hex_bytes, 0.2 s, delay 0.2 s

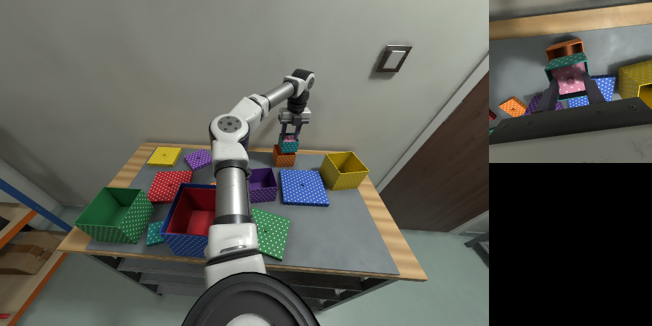R 190 430 610, -2 100 -3, 100 2 6, 44. Base. Camera 587, 0 69 72, 100 0 0

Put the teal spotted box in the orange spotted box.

8088078048008008008CC800800800
